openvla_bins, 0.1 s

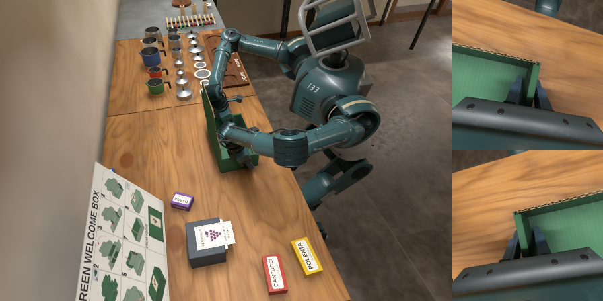R 31 -120 1327, 40 53 75, 24 73 -64, 26. L 94 50 1161, 43 54 73, 24 71 -67, 24. Base. Camera 1685, -2 -68 -73

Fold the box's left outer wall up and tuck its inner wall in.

128 128 128 128 128 128 93 128 128 128 128 128 128 138 128 128 128
